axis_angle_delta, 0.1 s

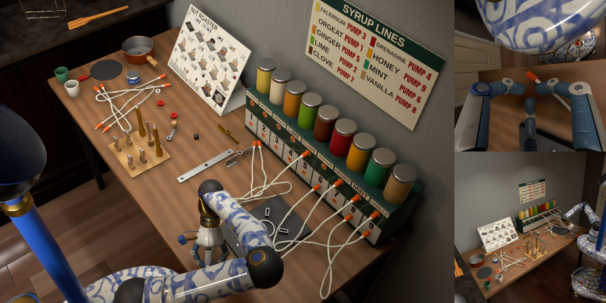R 299 33 50, -37 -44 -82, 52 63 -58, 20, tips 0 -18 133, 15 9 132, -16 9 133. Base. Camera -20 -502 1324, 38 53 -76, 81 -59 0

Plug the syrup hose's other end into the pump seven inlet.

position: 0.0 -0.1 -0.1; rotation: -0.01 0.01 1.00 0.5; gripper: 2.0; thumb: 0.0 -0.1 0.0; index: 0.1 0.1 0.0; middle: 0.0 0.0 0.0
base: 0.0 0.0 0.0
